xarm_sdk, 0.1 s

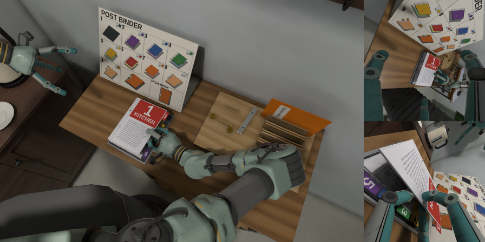R 419 -186 62, 70 66 -27, 67 -47 57, 11, tips 0 -19 147, 3 1 140, -18 7 147. L 618 64 234, 2 -71 -71, 42 -64 65, 142, tips 0 82 147, 71 -41 147, -71 -41 147. Base. Camera 99 -289 866, 40 -3 -92, -14 -99 -3
right.set_servo_cartesian([418.8, -186.3, 62.0, 115.6, -50.6, 113.2])
right.set_gripper_position(66)
right.move_thumb(0.0, -18.6, 146.9)
right.move_index(2.5, 1.3, 140.1)
right.move_middle(-18.0, 6.6, 147.2)
left.set_servo_cartesian([618.4, 64.0, 234.3, 137.5, 16.3, 18.9])
left.set_gripper_position(850)
left.move_thumb(0.0, 82.0, 146.6)
left.move_index(71.1, -41.1, 146.5)
left.move_middle(-71.1, -41.0, 146.5)
base.move(0.0, 0.0, 0.0)

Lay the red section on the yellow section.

right.set_servo_cartesian([419.7, -185.4, 56.7, 121.3, -48.4, 108.8])
right.set_gripper_position(69)
right.move_thumb(0.0, -16.0, 146.0)
right.move_index(-7.0, -4.7, 132.6)
right.move_middle(-14.4, 8.8, 146.7)
left.set_servo_cartesian([618.4, 64.2, 234.3, 137.6, 16.3, 18.9])
base.move(0.1, 0.1, 0.0)
